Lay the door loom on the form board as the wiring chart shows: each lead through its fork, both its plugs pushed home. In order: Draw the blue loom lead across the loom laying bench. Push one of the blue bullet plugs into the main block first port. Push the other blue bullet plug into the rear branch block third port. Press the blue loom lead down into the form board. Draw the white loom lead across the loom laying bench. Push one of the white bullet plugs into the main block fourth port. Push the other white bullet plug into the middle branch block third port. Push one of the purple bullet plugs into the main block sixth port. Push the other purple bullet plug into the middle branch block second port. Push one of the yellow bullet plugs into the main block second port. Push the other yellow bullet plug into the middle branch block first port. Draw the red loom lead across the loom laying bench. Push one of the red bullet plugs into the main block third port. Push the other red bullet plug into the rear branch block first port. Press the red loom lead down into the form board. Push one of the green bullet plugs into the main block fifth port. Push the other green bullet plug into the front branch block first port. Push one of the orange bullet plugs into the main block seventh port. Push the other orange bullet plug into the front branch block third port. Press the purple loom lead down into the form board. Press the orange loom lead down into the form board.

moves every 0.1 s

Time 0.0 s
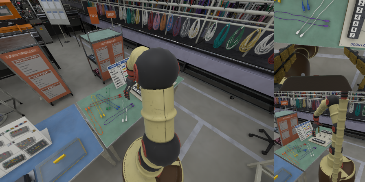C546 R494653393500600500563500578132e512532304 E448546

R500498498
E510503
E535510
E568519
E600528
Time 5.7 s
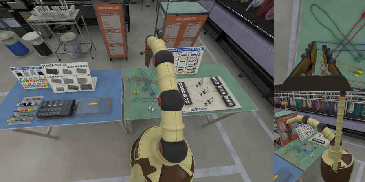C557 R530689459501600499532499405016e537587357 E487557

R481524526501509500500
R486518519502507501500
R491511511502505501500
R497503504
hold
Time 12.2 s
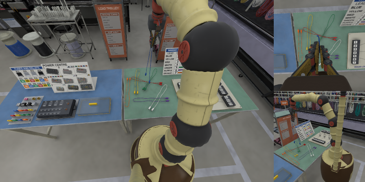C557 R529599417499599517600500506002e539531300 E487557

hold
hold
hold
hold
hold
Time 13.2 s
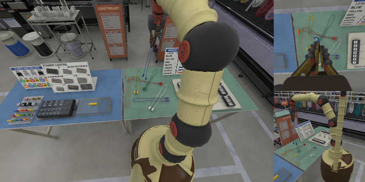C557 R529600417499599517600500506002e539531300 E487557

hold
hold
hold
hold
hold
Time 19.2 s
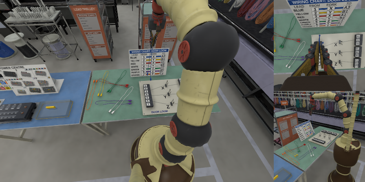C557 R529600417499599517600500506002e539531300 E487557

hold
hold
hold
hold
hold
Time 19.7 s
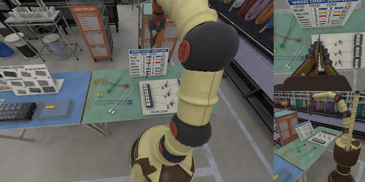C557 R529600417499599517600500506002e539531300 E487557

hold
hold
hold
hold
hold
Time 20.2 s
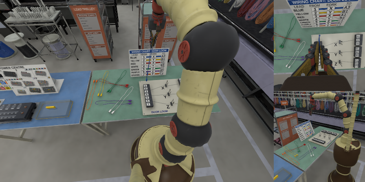C557 R529600417499599517600500506002e539531300 E487557

hold
hold
hold
hold
hold
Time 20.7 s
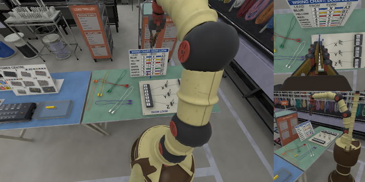C557 R529599417499599517600500506002e539531300 E487557

hold
hold
hold
hold
hold
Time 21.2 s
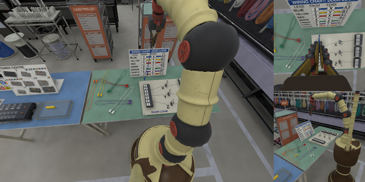C557 R529599417499599517600500506002e539531300 E487557

hold
hold
hold
hold
hold
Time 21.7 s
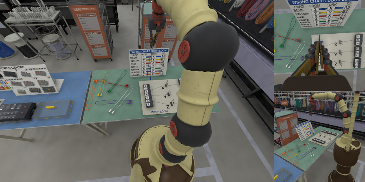C557 R529600417499599517600500506002e539531300 E487557

hold
hold
hold
hold
hold
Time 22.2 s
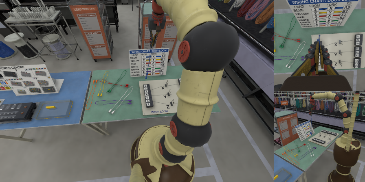C557 R529600417499599517600500506002e539531300 E487557

hold
hold
hold
hold
hold
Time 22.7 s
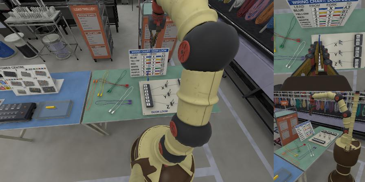C557 R529600417499599517600500506002e539531300 E487557

hold
hold
hold
hold
hold
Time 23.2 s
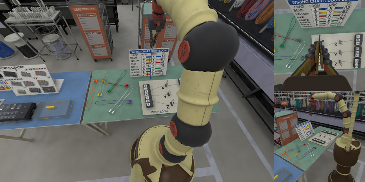C557 R529600417499599517600500506002e539531300 E487557

hold
hold
hold
hold
hold
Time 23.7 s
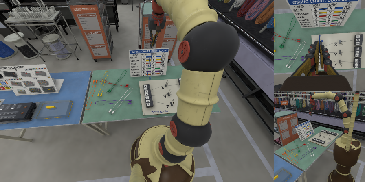C557 R529600417499599517600500506002e539531300 E487557

hold
hold
hold
hold
hold
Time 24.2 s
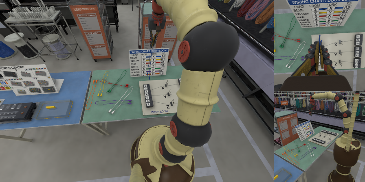C557 R529600417499599517600500506002e539531300 E487557

hold
hold
hold
hold
hold
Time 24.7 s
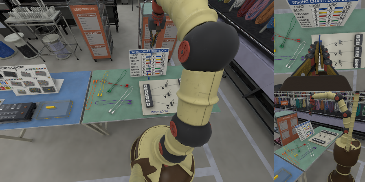C557 R529600417499599517600500506002e539531300 E487557

hold
hold
R497505501
R492513503
R484525506
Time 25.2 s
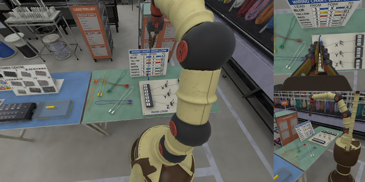C557 R526603418499599517600500506002e538532302 E487557

R477532508
R472537509
R470536508
R469535506
R467533505
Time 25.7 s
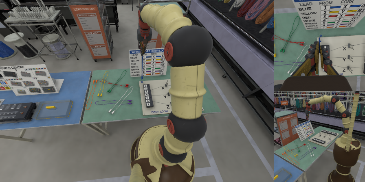C557 R512623423500599517600499506002e533536308 E487557

R465533504501499501500
R462532503
R460531501
R458529500
R454525498
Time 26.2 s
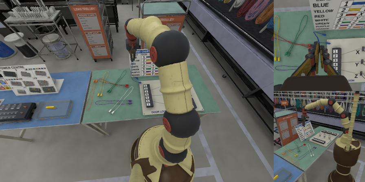C557 R491639425500599517600499506002e525542315 E487557

R451523495
R448522494
R446523493
R445527494
R445532494
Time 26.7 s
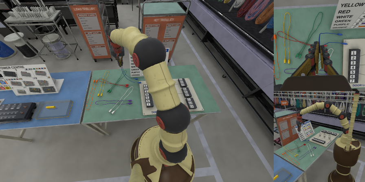C557 R466651423500598517600499506002e512550321 E487557

R446537495
R448541495
R450545495
R451546495
R452548495
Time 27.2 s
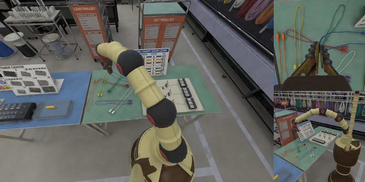C557 R436676421500599517600499506002e495566328 E487557

R454548495
R457549495
R461547496
R466546497
R472541497
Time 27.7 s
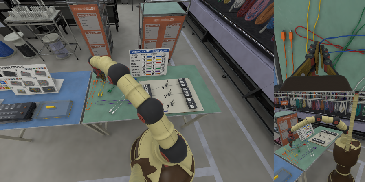C557 R416701420500599517600499506002e480588334 E487557

R481530497
R489518498
R497506500
R501501499
R502498499500500501500
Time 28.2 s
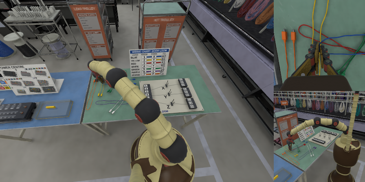C557 R411709419499598518600500506002e476596335 E487557

hold
hold
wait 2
R502498500
R503497500
hold
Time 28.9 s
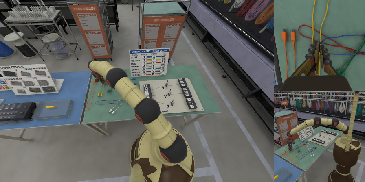C557 R411709420499598517600500506002e476596335 E487557

hold
hold
R501498499500500500527
hold
hold
hold
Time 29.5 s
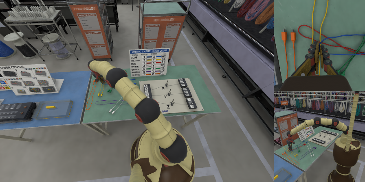C557 R411708420499598517600500506002e476596335 E487557

hold
hold
hold
hold
hold
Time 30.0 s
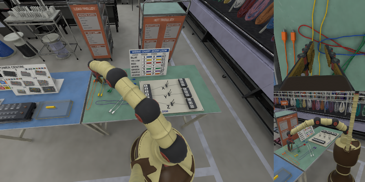C557 R411708420499598517600500506029e476596335 E487557

hold
R502497499
R502490499
R503481499500501500500
R507468499501504500500
R515462498502509500489
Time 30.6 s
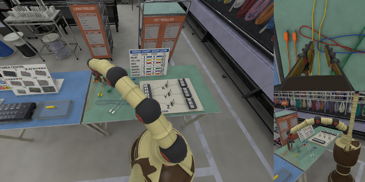C557 R412702419499598518600500504029e478592334 E487557

R531465499504519500500
R546474499505529499500
R556483500506535498500
R559487499507538497500
R562492499507539496500
